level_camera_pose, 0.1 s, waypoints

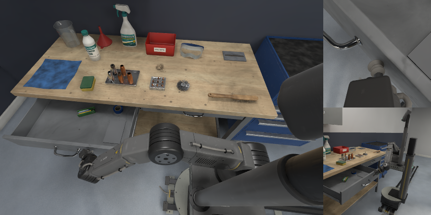R -374 739 236, -50 60 62, 62 -25 74, 40. Base. Camera 810, 0 83 56, 100 0 0
R406685309450560562562475574040 B500500500

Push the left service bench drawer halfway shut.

R408685325450560562562475574040 B500501500
